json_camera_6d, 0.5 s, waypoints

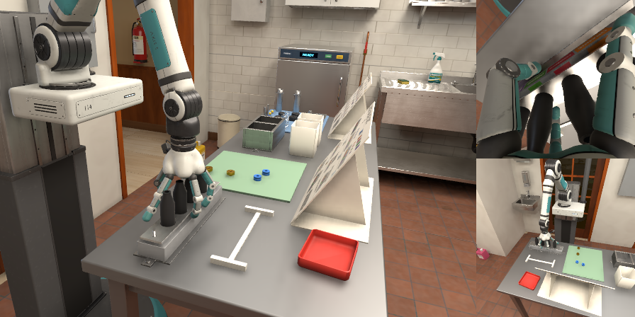R -135 114 892, -4 93 36, 94 15 -29, 85, tips 0 -51 147, 110 -36 132, 30 41 146, -30 41 146, -112 -36 130. Base. Camera 1348, 4 -93 -36
{"arm": {"position": [-0.135, 0.114, 0.892], "rotation": [0.325, -0.326, 0.887, 0.945, 0.152, -0.291], "gripper": 0.085, "thumb": [0.000, -0.051, 0.147], "index": [0.110, -0.036, 0.132], "middle": [0.030, 0.041, 0.146], "ring": [-0.030, 0.041, 0.146], "little": [-0.112, -0.036, 0.130]}, "base": [0.000, 0.000, 0.000]}

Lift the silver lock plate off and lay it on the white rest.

{"arm": {"position": [-0.135, 0.114, 0.892], "rotation": [0.326, -0.326, 0.888, 0.945, 0.152, -0.291], "gripper": 0.074, "thumb": [0.000, -0.041, 0.147], "index": [0.113, -0.037, 0.128], "middle": [0.030, 0.040, 0.146], "ring": [-0.026, 0.036, 0.146], "little": [-0.113, -0.036, 0.129]}, "base": [0.000, 0.000, 0.000]}
